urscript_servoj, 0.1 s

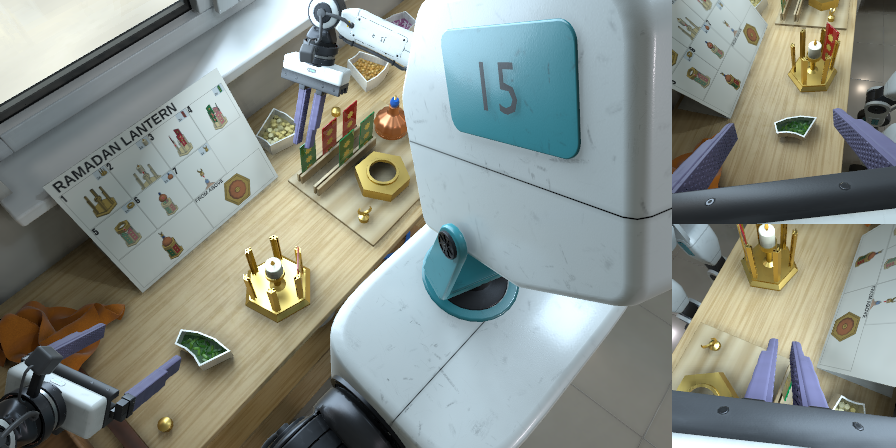R joints 75 31 -61 59 -82 99 -80, 549 -168 196, -19 46 -87, 94 33 -3, 17. L joints -1 56 29 115 -80 98 -44, 384 330 243, 28 -61 -74, -91 -41 0, 128. Torso joints 386. Base. Camera 18 248 978, 37 -35 -86, -69 -72 0
servoj([1.3135, 0.5396, -1.0664, 1.0343, -1.4261, 1.7325, -1.4043]) # right
rq_move(221) # right
servoj([-0.0205, 0.9829, 0.5044, 2.0140, -1.3910, 1.7111, -0.7624]) # left
rq_move(0) # left
set_torso([0.386])
set_base([0.000, 0.000, 0.0000])

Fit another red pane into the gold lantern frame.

servoj([1.3268, 0.6072, -1.0675, 1.0107, -1.4635, 1.7076, -1.3956]) # right
rq_move(215) # right
set_base([0.000, 0.000, -0.0003])
